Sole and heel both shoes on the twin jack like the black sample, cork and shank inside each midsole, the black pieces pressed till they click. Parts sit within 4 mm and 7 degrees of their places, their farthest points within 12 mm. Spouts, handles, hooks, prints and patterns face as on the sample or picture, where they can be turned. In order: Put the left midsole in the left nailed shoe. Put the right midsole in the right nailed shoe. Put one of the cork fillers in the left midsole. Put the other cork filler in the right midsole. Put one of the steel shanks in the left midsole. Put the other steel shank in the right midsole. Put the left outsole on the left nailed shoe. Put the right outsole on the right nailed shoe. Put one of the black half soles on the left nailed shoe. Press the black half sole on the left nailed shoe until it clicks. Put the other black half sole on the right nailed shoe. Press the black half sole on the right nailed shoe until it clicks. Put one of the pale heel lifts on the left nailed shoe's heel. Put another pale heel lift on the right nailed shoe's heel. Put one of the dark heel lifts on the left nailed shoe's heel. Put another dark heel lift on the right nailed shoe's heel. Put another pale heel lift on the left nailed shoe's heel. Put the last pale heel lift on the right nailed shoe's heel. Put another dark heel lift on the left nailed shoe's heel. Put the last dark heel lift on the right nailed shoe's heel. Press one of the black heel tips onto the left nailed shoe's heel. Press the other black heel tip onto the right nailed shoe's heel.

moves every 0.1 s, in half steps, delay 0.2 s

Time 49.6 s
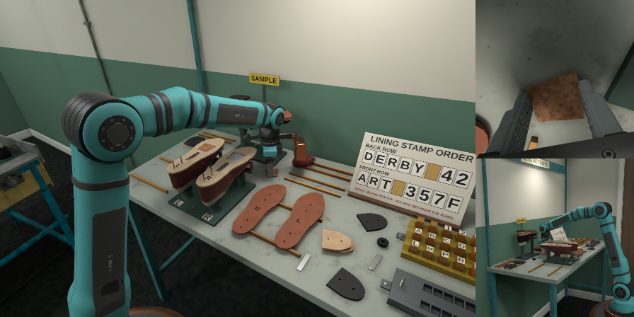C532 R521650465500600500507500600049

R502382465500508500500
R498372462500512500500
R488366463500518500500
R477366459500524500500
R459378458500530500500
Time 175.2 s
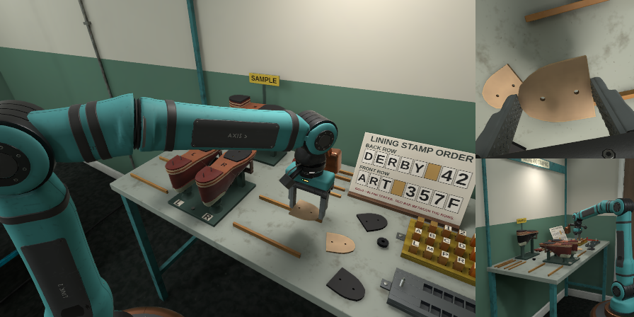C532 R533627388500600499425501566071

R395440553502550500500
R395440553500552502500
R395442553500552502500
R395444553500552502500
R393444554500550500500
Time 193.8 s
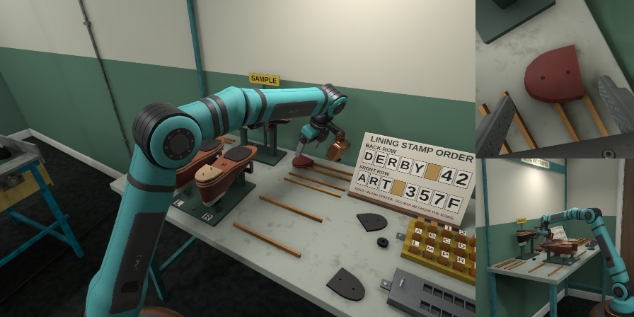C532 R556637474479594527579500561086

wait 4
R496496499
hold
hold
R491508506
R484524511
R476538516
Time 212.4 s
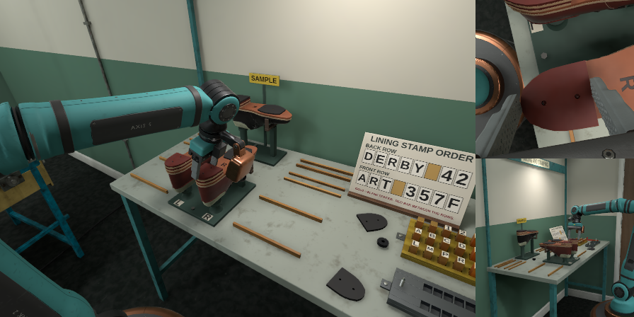C532 R468611414472594520559501581071

R498502498500500498511
R498496498
R500476498
R506456497500500500504
R527452494500506498500
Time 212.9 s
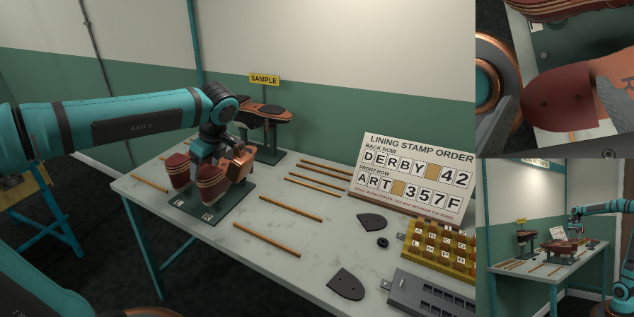C532 R468610414473594519559501581082

R555458489497510496500
R588476482497518494500
R614494477495522493500
R630512475493526493500
R638524474492528491500
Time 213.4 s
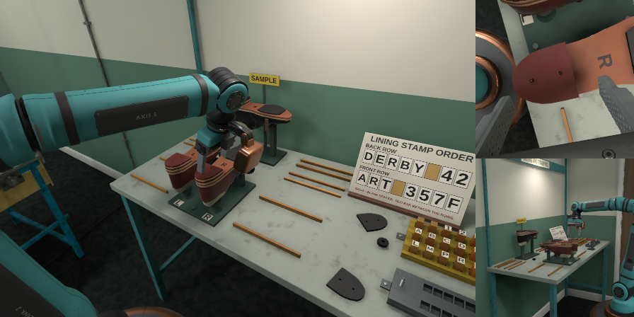C532 R479604412476595520565500576086

R641532473491530491500
R641536473491530491500
R641536473491530491500
R641538473491530491500
R641538473491530491500
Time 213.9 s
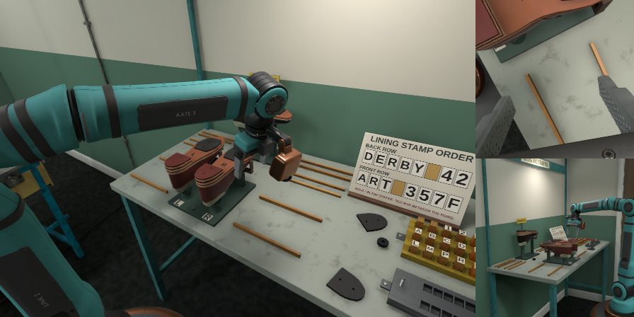C532 R507610407485597518579501562086

R641538473489528494500
R642538475489528494500
R640538475489528494500
R640536475489530494500
R638536474489530494500
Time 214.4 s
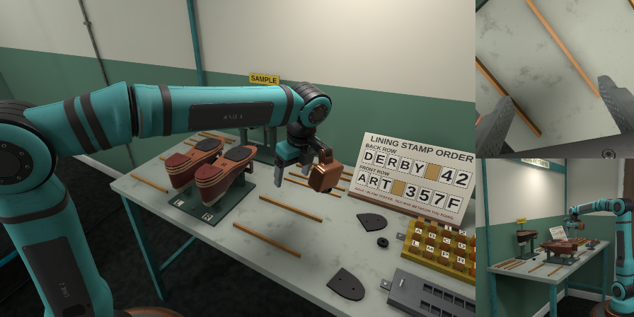C532 R535617403492599514589501545086

R640536473489530494500
R640536473489528494500
R638538474489528496500
R636540474489528496500
R632546477489528496500
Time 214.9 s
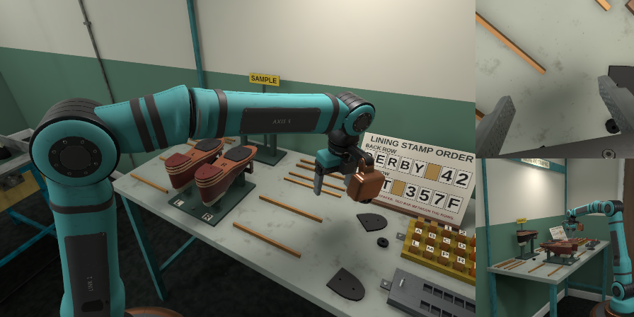C532 R563625399497600507596501527086

R624550478489526496500
R602558481491522497500
R577562486494516499500
R545556491496510499500
R521546495
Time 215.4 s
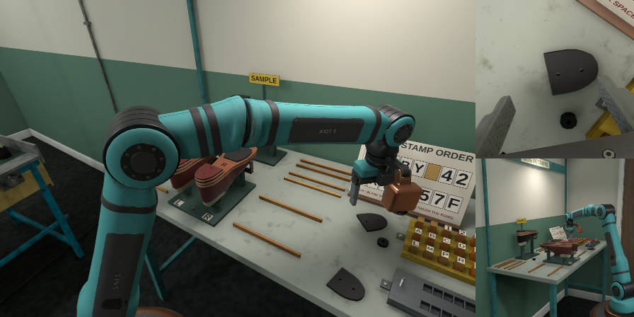C532 R586636395499600501599501510086

R508528497
hold
hold
hold
hold
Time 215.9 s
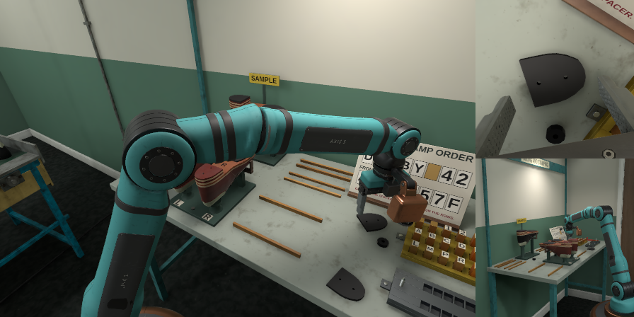C532 R589642395500600500600500508086

R498512498
R500526500
R500540500
R500546500
R500540500
R498532498
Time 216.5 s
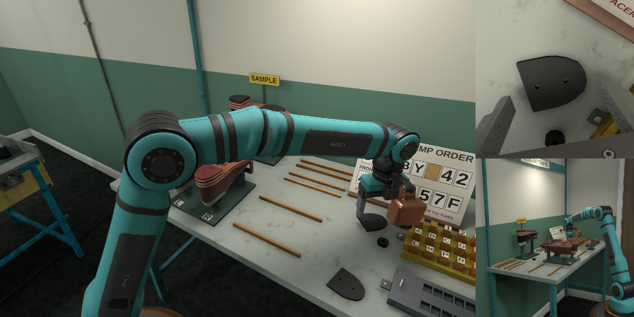C532 R590646395500600500600500508086

R498518498
hold
hold
hold
R498498500500500500474
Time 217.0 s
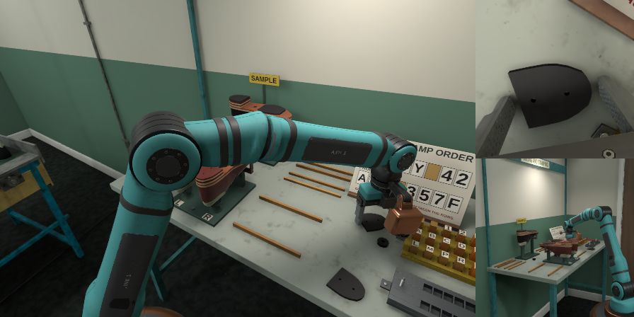C532 R590652395500600500600500508086

hold
hold
hold
hold
R498496498
R498496498500500500490
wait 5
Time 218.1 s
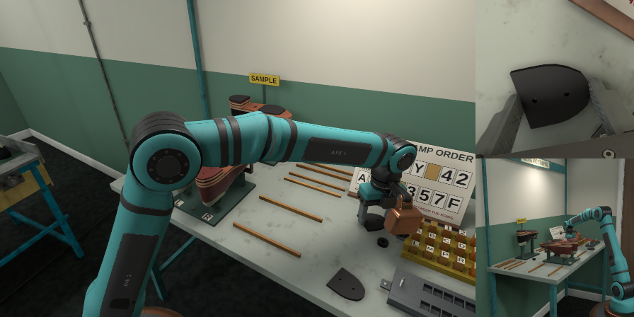C532 R590652395500600500600500508068

hold
R498496500
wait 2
R494476501500496498500
R486456502500490498500
R461434510500472498500
R436424516500452500500
R411424525500430500500
R393428529500418500500
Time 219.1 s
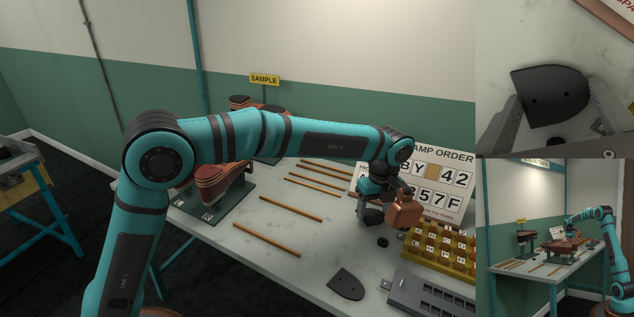C532 R585644396500600500598500520068

R384436533500410500500
R382442533500408502500
R380446534500406502500
R382448533502406502500
R380448536502406502500
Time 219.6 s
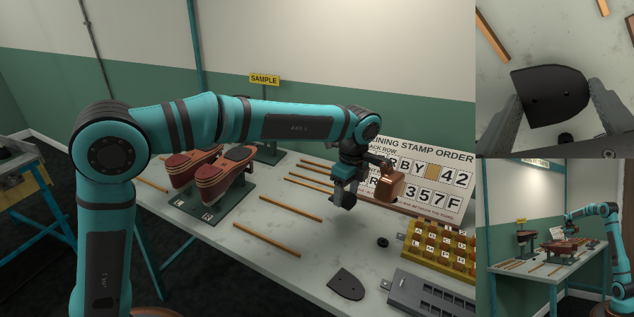C532 R564632402500600500570500572068

R382448533502406500500
R382450535500406500500
R382450533500408500500
R380450534500408502500
R380450534502406502500
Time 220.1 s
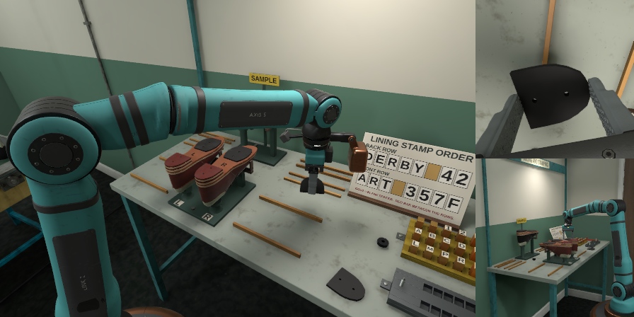C532 R541623409500600500513500599068

R380450534502406502500
R380452534500406502500
R382452535500406500500
R382452535500406502500
R382452535500408502500
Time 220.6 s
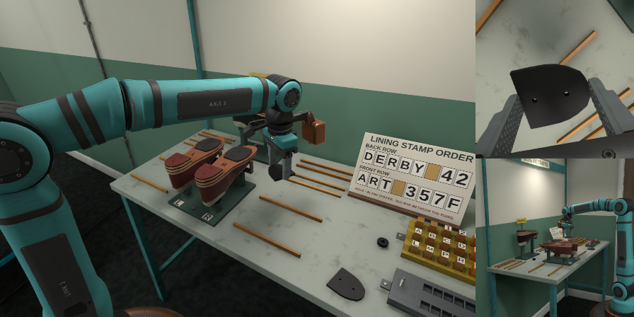C532 R518614415500600499451500587068

R382452533500408502500
R380456534500408502500
R378460534502406502500
R378466532502406502500
R377470530502406502500
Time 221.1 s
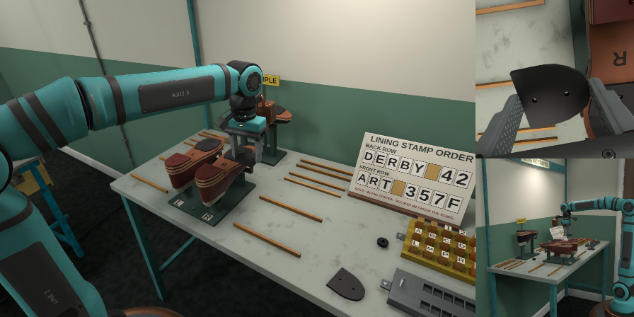C532 R494605422500600499409500540068

R375476528500406502500
R373480527500406502500
R372484525500406500500
R372488525500408500500
R374494524500408502500
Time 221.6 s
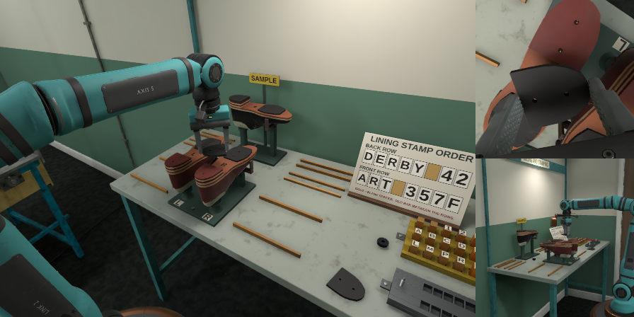C532 R470601427500600499403500477068

R378502524500412502500
R392512522500420502500
R408524517500432502500
R435532511500452502500
R461532506500472502500
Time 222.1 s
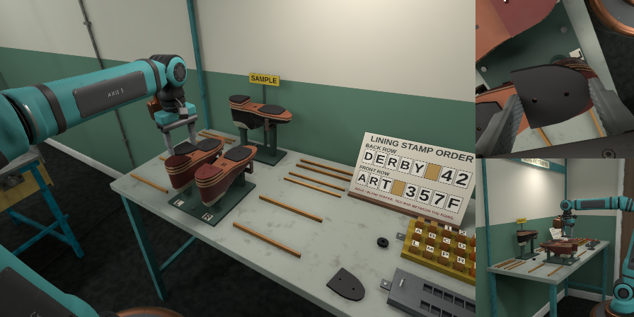C532 R447602431501600499431500427068

R482524503
hold
R498504498500498500500
R498500498
hold
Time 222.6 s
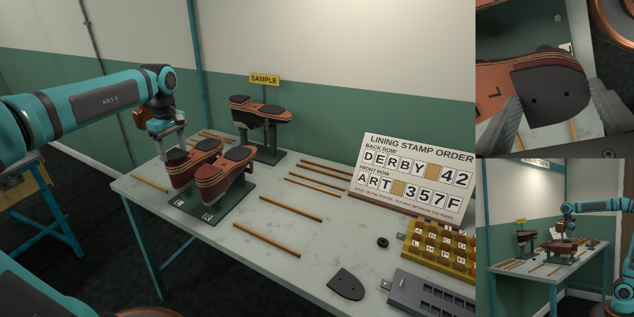C532 R443606432500600499441499419069

hold
hold
hold
R500500498
R502500498
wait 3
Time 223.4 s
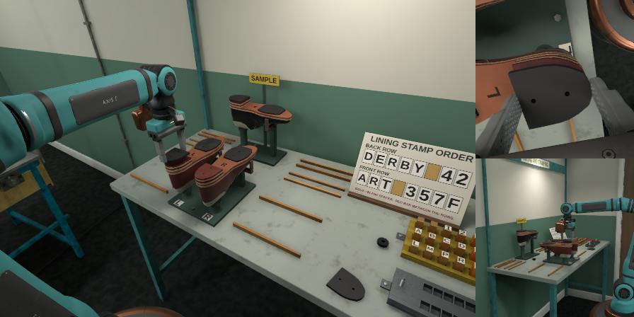C532 R443607432500600499441499419071

hold
R500500498502502500500
R500502500
R500504500
R500504500
R500504498
R500504498
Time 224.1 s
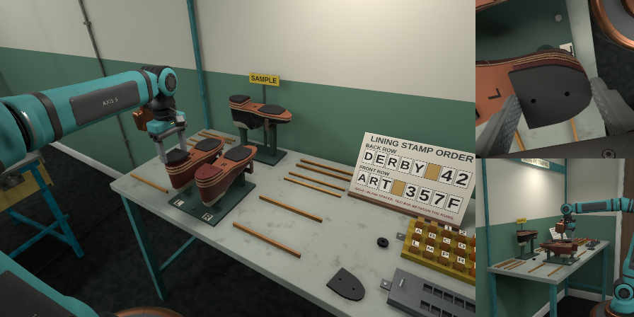C532 R443608432500600499440500420071

R500504498
R500506498
R500508498
R498508498
R498510498
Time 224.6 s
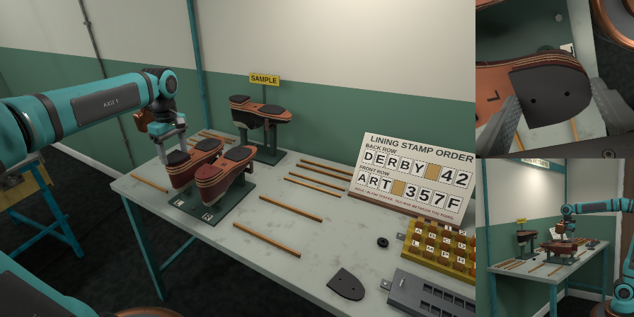C532 R443609432500600499440500420071

R500510498
R500512498
R500516498
R500520498
R500524500
R500528500
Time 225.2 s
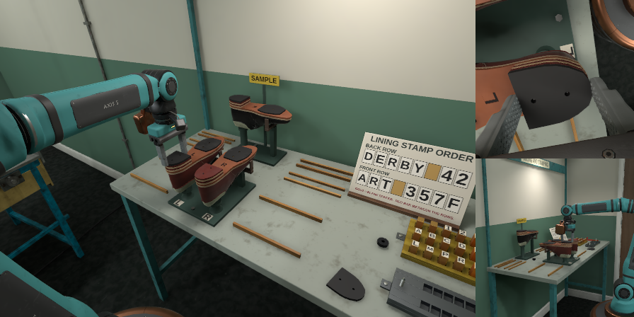C532 R443610432500600500440500420071

R500530500
R500534500
R500536500
R500498500
hold
hold
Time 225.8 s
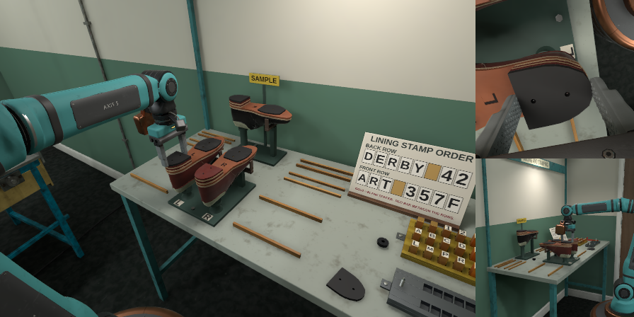C532 R443611432501600500441500420072

hold
hold
hold
R500496498500500500511
hold
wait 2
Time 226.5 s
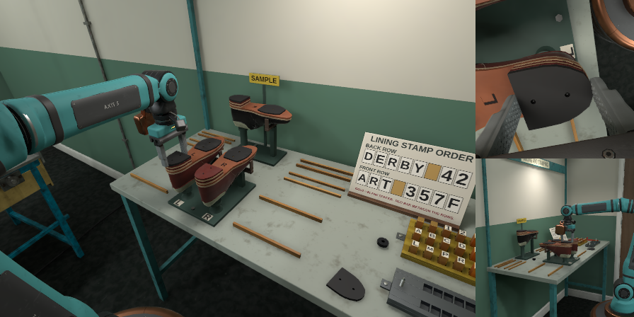C532 R443610432501600500440500420082

hold
R503484495500502500500
R511466490500506500504
R532452473500516500500
R557450450500526500500
R583462428500538500500
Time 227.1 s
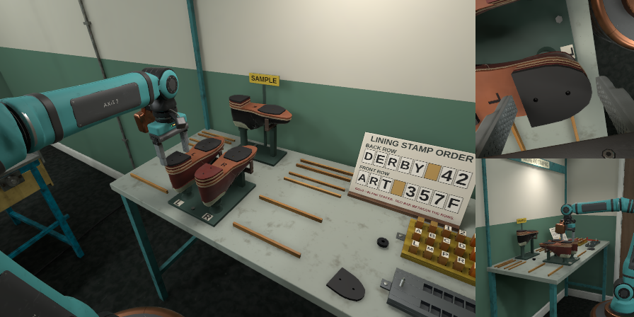C532 R445607431500600499438500421086

R599476413500546500500
R608490403500550498500
R612500401500552498500
R613506399500552498500
R613512399500554498500
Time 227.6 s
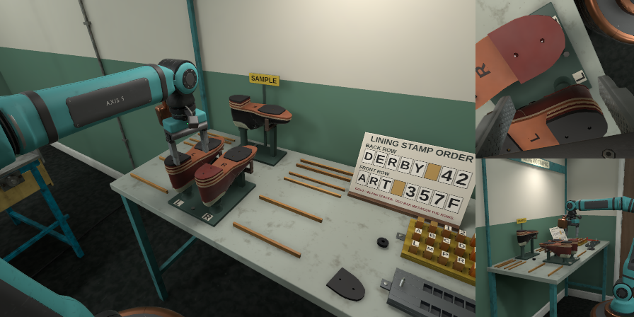C532 R463602416500600500418500443086

R614520401498554498500
R612526403498554498500
R612532405498552498500
R611536407500552498500
R611540407500554498500
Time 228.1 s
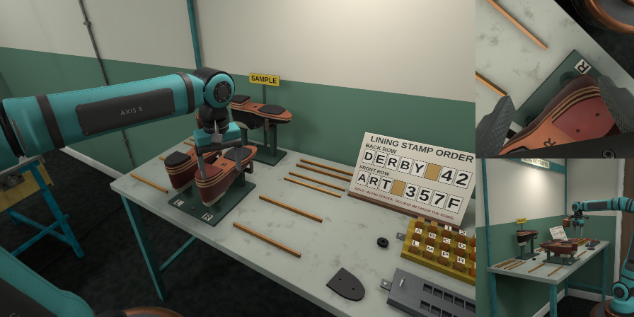C532 R486606397500600500403499475086

R611540407500554498500
R611542407498554500500
R611542407498552498500
R611542407498552498500
R611542407498554498500
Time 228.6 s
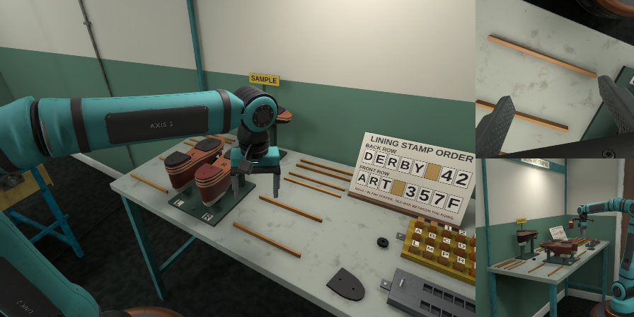C532 R508614380499600500401499511086

R611542407500554500500
R611544409500554500500
R611546409500552498500
R609546409498552498500
R607552410498552498500
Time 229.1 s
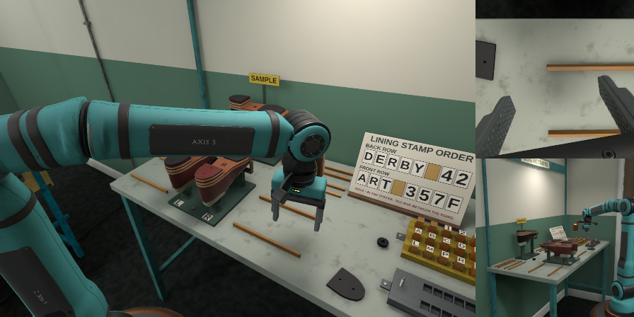C532 R530623363499600500411499546086

R605556410498552498500
R591564422498544498500
R573570438500536498500
R548564458500524498500
R526556475
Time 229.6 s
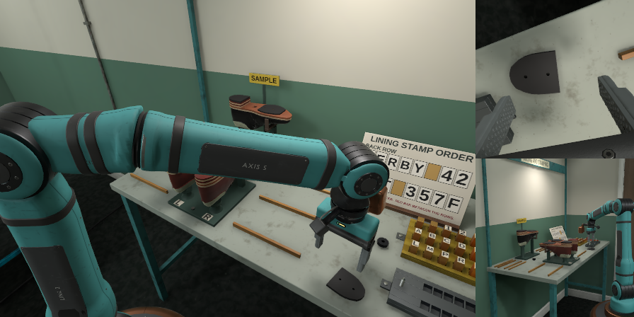C532 R550634348499600500430499572086

R511538490
hold
hold
hold
hold
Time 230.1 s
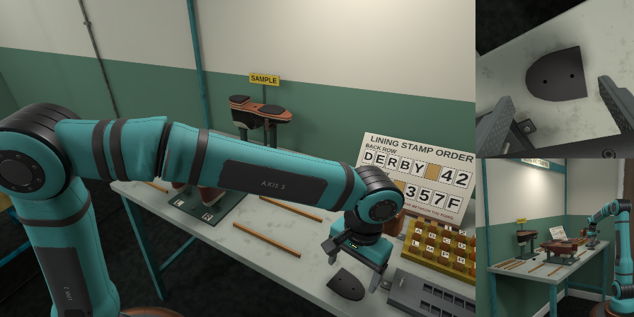C532 R554642345499600500435500576086

R498512498
R498526498
R498542498
R498546498500500498500
R498542498
R496532499
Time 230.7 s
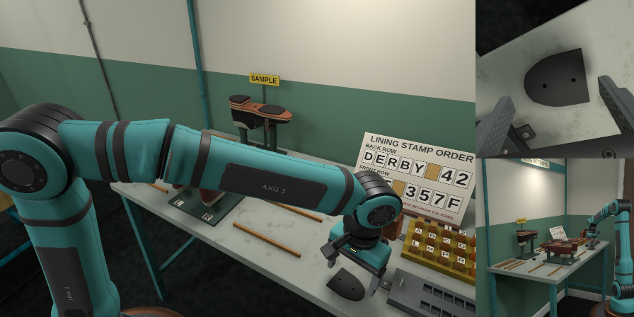C532 R554647345499600500435500576086

R496520501
R498508500
hold
hold
R498498498500500500474
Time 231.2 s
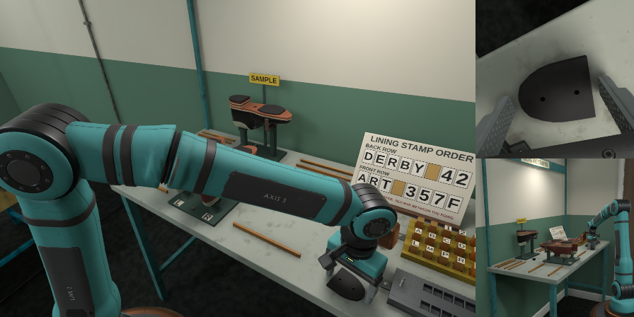C532 R553652345500600500435500576086

hold
hold
hold
hold
hold
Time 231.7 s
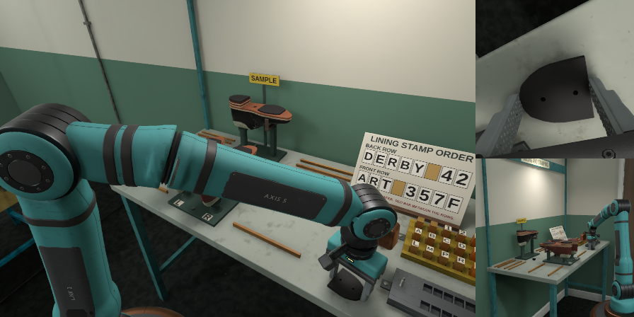C532 R554652345500600500435500576068

R496478501500502500490
R491456506500504500500
R473432521500512500500
R452418538500522500500
R430416556500532500500
R414418569500538500500
R405426576500542500500
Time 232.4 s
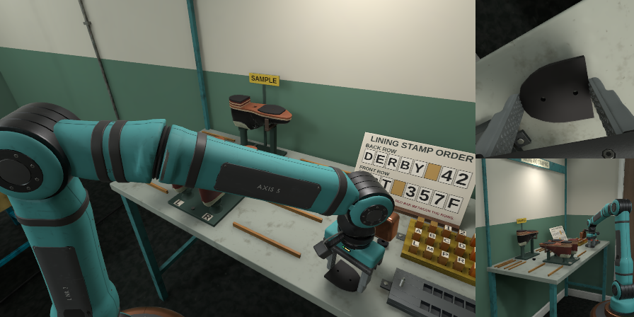C532 R549643348500600500440500580068

R400432581500544500500
R398436581500546500500
R396438582500548500500
R396438582500548500500
R396436584500548500500
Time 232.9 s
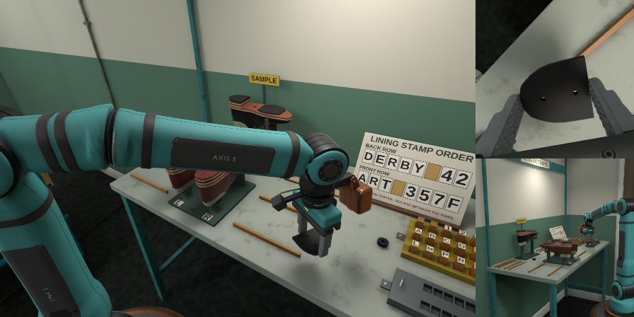C532 R531629363500600499466501594068

R396438584500548500500
R396438584502548502500
R396438584502548502500
R396438584502546502500
R396440584500546502500
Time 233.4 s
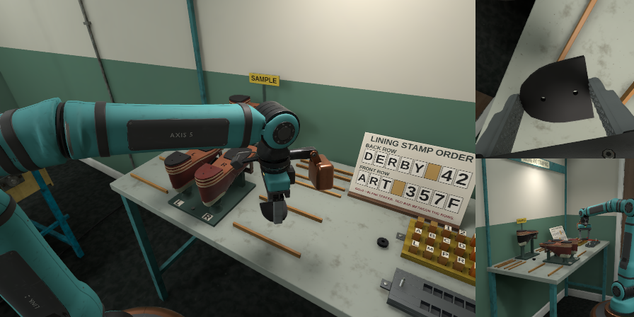C532 R510617379500600499499501600068

R394440584500548500500
R394444586500548502500
R392448586500548502500
R394460586500548502500
R396472584500546502500
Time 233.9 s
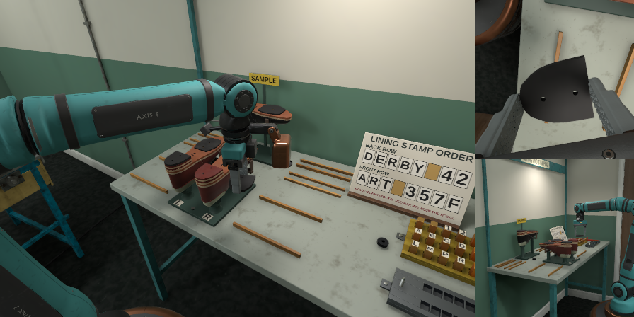C532 R490606396500600499531501595068

R407492576500540502500
R423510563502532502500
R448526543502522502500
R469530523
R485524510500506500500
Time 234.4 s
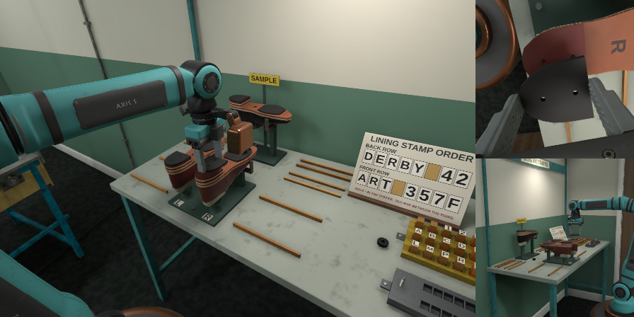C532 R471603410499600499556502583068

hold
hold
hold
hold
hold
